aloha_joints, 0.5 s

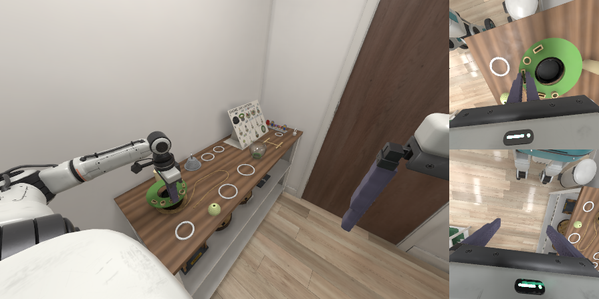R joints 145 21 -115 102 -41 82 -115, 366 -70 376, 0 0 -100, 0 100 0, 128. L joints -27 72 26 113 75 -94 7, 322 481 98, 0 -1 -100, 13 99 -1, 10. Torso joints 399. Base. Head 40 32. Camera 138 58 590, 65 55 -53, 64 -77 0
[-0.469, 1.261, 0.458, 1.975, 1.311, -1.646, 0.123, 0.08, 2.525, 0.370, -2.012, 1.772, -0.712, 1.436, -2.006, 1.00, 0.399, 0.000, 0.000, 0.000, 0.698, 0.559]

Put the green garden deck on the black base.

[-0.509, 1.231, 0.460, 1.963, 1.270, -1.619, -0.005, 0.00, 2.525, 0.370, -2.012, 1.772, -0.713, 1.437, -2.006, 1.00, 0.399, 0.000, 0.000, 0.000, 0.697, 0.559]
